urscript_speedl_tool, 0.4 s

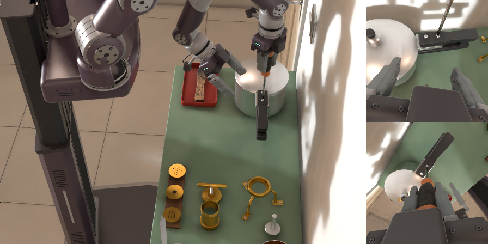R 214 1235 1269, 0 100 0, -72 0 -69, 30. L 132 1359 1320, 68 68 -29, -39 1 -92, 93. Base. Camera 1534, -2 76 65, 100 2 0

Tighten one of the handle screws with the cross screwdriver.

speedl(in_tool([0.002, 0.004, 0.000, 0.00, 0.00, -2.17]), a=5) # right
rq_move(199) # right
speedl(in_tool([0.000, 0.000, 0.000, 0.00, 0.00, 0.00]), a=5) # left
rq_move(3) # left
set_base([0.000, 0.000, 0.000])
